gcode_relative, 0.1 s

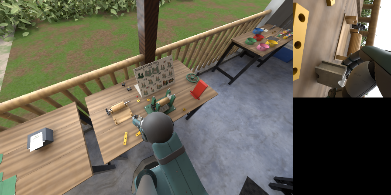R 31 552 810, 48 58 -65, -77 63 0, 45, tips 15 17 124, 21 77 126, 4 77 125. Base. Head 68 57. Camera -34 238 1627, 20 50 -84, 93 -37 0

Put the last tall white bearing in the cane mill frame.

G91 G1 X0.0 Y0.0 Z0.0 A0.0 B0.0 C0.0 S42.8
M100 (thumb) -0.1 3.4 0.0
M100 (index) 0.0 -2.9 0.0
M100 (middle) 0.0 -2.5 0.0
